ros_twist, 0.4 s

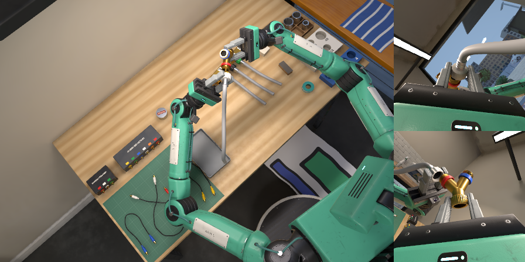R 686 -2 1337, -3 94 34, 48 -29 83, 33. L 618 61 1340, -26 -73 63, -42 -50 -75, 33. Camera 150 370 2332, 35 -12 -93, -57 -82 -11

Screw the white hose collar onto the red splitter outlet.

right_twist: {linear: {x: 0.000, y: 0.000, z: 0.000}, angular: {x: 0.00, y: 0.00, z: 0.00}}
right_gripper: {position: 0.000}
left_twist: {linear: {x: 0.006, y: 0.000, z: 0.003}, angular: {x: -0.02, y: -0.02, z: 0.00}}
left_gripper: {position: 0.025}
